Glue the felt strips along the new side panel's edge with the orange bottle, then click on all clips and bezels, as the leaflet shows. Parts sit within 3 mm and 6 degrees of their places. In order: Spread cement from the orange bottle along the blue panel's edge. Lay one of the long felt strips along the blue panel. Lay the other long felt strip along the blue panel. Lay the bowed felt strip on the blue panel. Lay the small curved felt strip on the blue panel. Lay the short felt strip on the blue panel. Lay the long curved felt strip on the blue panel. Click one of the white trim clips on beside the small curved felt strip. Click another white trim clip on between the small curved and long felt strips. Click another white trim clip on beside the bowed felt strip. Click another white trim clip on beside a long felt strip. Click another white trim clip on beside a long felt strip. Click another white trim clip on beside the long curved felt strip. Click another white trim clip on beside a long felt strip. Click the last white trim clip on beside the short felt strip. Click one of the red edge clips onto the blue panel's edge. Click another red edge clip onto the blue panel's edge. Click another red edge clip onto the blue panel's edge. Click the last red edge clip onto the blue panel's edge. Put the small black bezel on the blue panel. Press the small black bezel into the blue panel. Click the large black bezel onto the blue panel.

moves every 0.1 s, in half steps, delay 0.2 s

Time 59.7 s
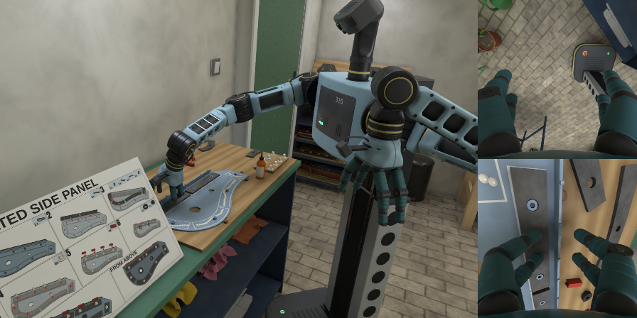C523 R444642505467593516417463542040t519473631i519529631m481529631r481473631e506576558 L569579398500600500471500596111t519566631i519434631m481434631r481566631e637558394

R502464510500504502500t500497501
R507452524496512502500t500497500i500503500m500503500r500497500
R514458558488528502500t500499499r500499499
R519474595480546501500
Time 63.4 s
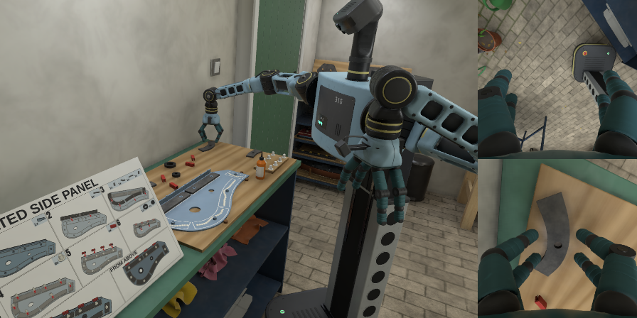C523 R473643656500600500599500487046t519469631i519531631m481532631r481469631e540564629 L569579399500600500471500596111t519566631i519434631m481434631r481566631e637558394

R502516498t500505500i500495500m500495500r500504500
R502506500500500500500
Rr500504500
Rt500505500i500495500m500495500r500504500
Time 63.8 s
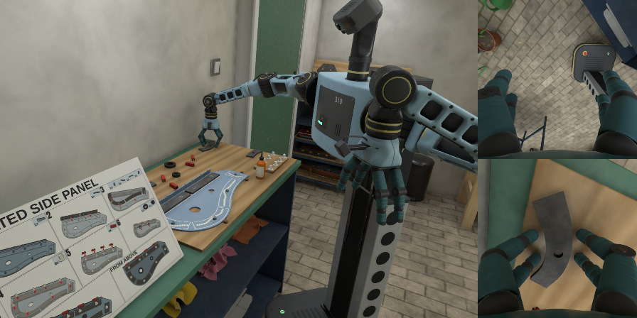C523 R472648656500600500599500488045t519469631i519531631m481531631r481469631e539567628 L569579399500600500471500596111t519566631i519434631m481434631r481566631e637558394

Ri500495500m500495500r500504500
Rt500504500i500495500r500504500
R500502500t500505500i500498500m500495500r500504500
Rt500499500i500499500m500495500r500504500
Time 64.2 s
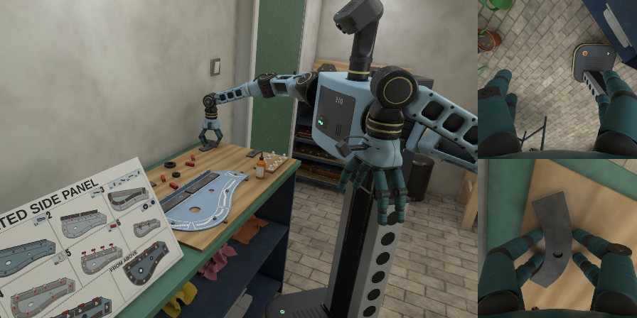C523 R473648656500600500599500488035t519475631i519527631m481529631r481473631e538567627 L569579399500600500471500596111t519566631i519434631m481434631r481566631e637558394

Rt500499500m500495500r500499500
Rt500503499i500495499m500496499r500503499
R500502500t500507499i500490498m500491498r500508498
R500494500t500509498i500487497m500487497r500513497
